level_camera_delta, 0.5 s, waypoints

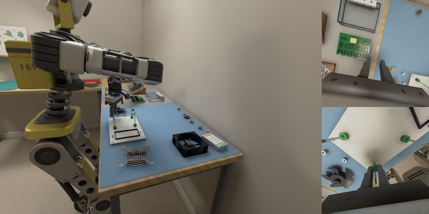R -259 346 760, -15 99 2, -16 -1 -99, 15. L -177 247 1074, 27 96 10, 34 0 -94, 26. Base. Camera 399, 2 36 93, 100 -5 0

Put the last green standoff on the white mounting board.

R501525500500500500486 L500500500 B500500500
